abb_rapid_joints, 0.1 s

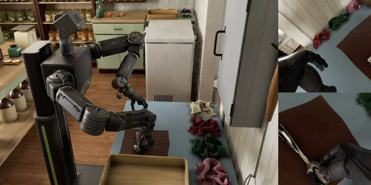R joints 84 47 -108 100 87 -65 39, 440 -189 789, -61 -7 -79, 75 25 -61, 0, tips 15 37 103, 20 48 105, 6 45 104, -9 36 47, -19 35 43. L joints 104 23 -131 135 34 -79 128, 404 66 847, 9 0 -100, -100 0 -9, 45, tips 13 -10 104, 20 -68 105, 5 -68 105, -8 -34 56, -18 -33 50. Torso joints 672. Base. Camera 596 -1253 1675, -13 87 -47, 99 13 -3
T_ROB_R: MoveAbsJ [83.5,47.2,-107.9,99.7,86.5,-65.2,39.0], vmax, fine, tool0;
T_ROB_R: g_MoveTo 0.0;
T_ROB_R: Set_thumb [14.6,36.9,102.5];
T_ROB_R: Set_index [19.7,48.0,105.0];
T_ROB_R: Set_middle [5.6,45.4,103.8];
T_ROB_R: Set_ring [-9.0,36.5,46.9];
T_ROB_R: Set_little [-18.8,34.7,42.6];
T_ROB_L: MoveAbsJ [103.7,23.0,-130.6,135.5,33.7,-79.0,128.5], vmax, fine, tool0;
T_ROB_L: g_MoveTo 44.7;
T_ROB_L: Set_thumb [12.8,-10.5,104.3];
T_ROB_L: Set_index [20.0,-67.8,105.2];
T_ROB_L: Set_middle [5.0,-67.7,105.1];
T_ROB_L: Set_ring [-8.1,-33.8,55.7];
T_ROB_L: Set_little [-17.6,-32.6,50.0];
Set_torso [672.1];
Set_base [0.0,0.0,0.0];

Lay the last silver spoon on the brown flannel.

T_ROB_R: MoveAbsJ [83.6,47.1,-107.8,99.6,86.7,-65.3,38.9], vmax, fine, tool0;
T_ROB_R: Set_thumb [14.5,35.3,102.6];
T_ROB_R: Set_index [19.1,48.9,105.0];
T_ROB_R: Set_middle [5.7,46.8,103.7];
T_ROB_R: Set_ring [-8.6,36.2,47.1];
T_ROB_R: Set_little [-18.5,34.7,43.1];
T_ROB_L: g_MoveTo 44.6;
T_ROB_L: Set_thumb [12.7,-10.3,104.2];
T_ROB_L: Set_index [19.9,-67.8,105.3];
T_ROB_L: Set_middle [5.0,-67.4,105.1];
T_ROB_L: Set_ring [-8.1,-33.9,55.8];
T_ROB_L: Set_little [-17.4,-32.6,49.9];
Set_base [0.0,0.1,0.0];
